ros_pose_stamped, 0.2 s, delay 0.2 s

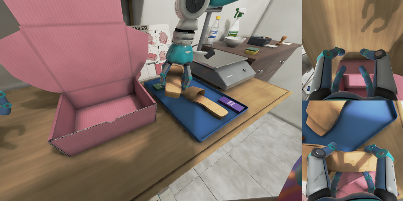R 399 -270 125, -2 7 -100, -10 99 7, 87, tips 0 -55 123, 44 0 123, 0 45 123, -50 0 123. L 436 213 146, -1 0 -100, 73 68 -1, 52, tips 0 33 123, 33 0 123, 0 -33 123, -33 0 123. Base. Head -29 41. Camera 151 -40 321, 66 -36 -66, -48 -88 0
right_pose: {position: {x: 0.3992, y: -0.2705, z: 0.1254}, orientation: {x: 0.052, y: -0.998, z: -0.034, w: 0.007}}
right_gripper: {position: 0.0867}
right_thumb: {thumb_x: 0.0000, thumb_y: -0.0555, thumb_z: 0.1232}
right_index: {index_x: 0.0443, index_y: 0.0000, index_z: 0.1231}
right_middle: {middle_x: 0.0000, middle_y: 0.0446, middle_z: 0.1231}
right_ring: {ring_x: -0.0501, ring_y: 0.0000, ring_z: 0.1232}
left_pose: {position: {x: 0.4357, y: 0.2135, z: 0.1461}, orientation: {x: -0.398, y: -0.918, z: 0.002, w: 0.003}}
left_gripper: {position: 0.0524}
left_thumb: {thumb_x: 0.0000, thumb_y: 0.0332, thumb_z: 0.1228}
left_index: {index_x: 0.0327, index_y: 0.0000, index_z: 0.1232}
left_middle: {middle_x: 0.0000, middle_y: -0.0325, middle_z: 0.1230}
left_ring: {ring_x: -0.0326, ring_y: 0.0000, ring_z: 0.1232}
base: {forward: 0.0000, left: 0.0000, turn_left: 0.000}
head: {pan: -0.497, tilt: 0.720}

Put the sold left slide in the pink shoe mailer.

right_pose: {position: {x: 0.4417, y: -0.2131, z: 0.1369}, orientation: {x: -0.147, y: -0.988, z: -0.041, w: -0.011}}
right_gripper: {position: 0.0714}
right_thumb: {thumb_x: 0.0000, thumb_y: -0.0348, thumb_z: 0.1224}
right_index: {index_x: 0.0213, index_y: -0.0010, index_z: 0.1181}
right_middle: {middle_x: -0.0030, middle_y: 0.0216, middle_z: 0.1186}
right_ring: {ring_x: -0.0210, ring_y: -0.0010, ring_z: 0.1182}
left_pose: {position: {x: 0.4356, y: 0.2135, z: 0.1462}, orientation: {x: -0.398, y: -0.918, z: 0.002, w: 0.003}}
left_thumb: {thumb_x: 0.0000, thumb_y: 0.0332, thumb_z: 0.1227}
left_index: {index_x: 0.0330, index_y: 0.0000, index_z: 0.1233}
left_middle: {middle_x: 0.0000, middle_y: -0.0325, middle_z: 0.1222}
left_ring: {ring_x: -0.0327, ring_y: 0.0000, ring_z: 0.1233}
base: {forward: 0.0001, left: 0.0000, turn_left: 0.000}
head: {pan: -0.496, tilt: 0.720}
